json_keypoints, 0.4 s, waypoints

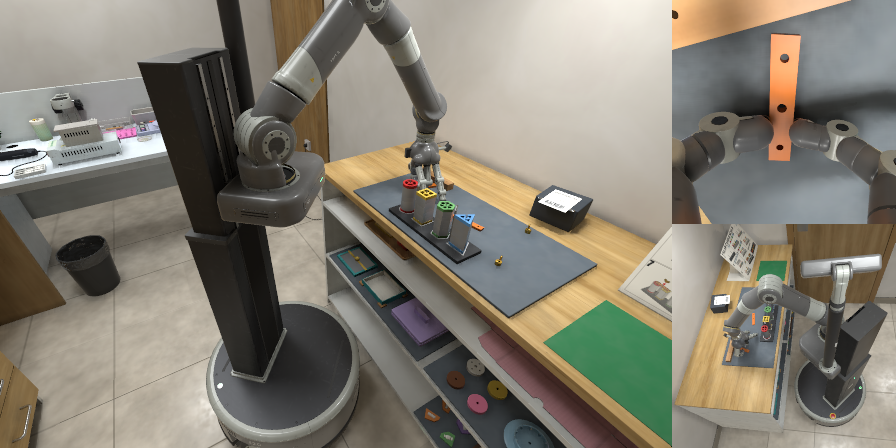R 439 393 18, 0 0 -100, 43 -90 0, 11, tips 0 -20 158, 30 124 157, 0 14 160, -30 125 157. Base. Camera 406 -703 605, -20 79 -58, 97 23 -2
{"arm": {"points": [439.2, 392.5, 137.8, 432.7, 406.4, 17.9, 445.7, 378.7, 17.8], "thumb": [0.0, -20.0, 158.3], "index": [30.3, 124.3, 157.1], "middle": [0.0, 13.9, 160.4], "ring": [-30.3, 124.7, 156.8]}, "base": [0.0, 0.0, 0.000]}

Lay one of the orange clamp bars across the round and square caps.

{"arm": {"points": [439.0, 392.6, 142.3, 434.7, 401.7, 22.3, 443.3, 383.6, 22.3], "thumb": [0.0, -15.0, 156.3], "index": [30.3, 117.3, 163.1], "middle": [0.0, 8.3, 156.9], "ring": [-30.3, 113.7, 166.2]}}
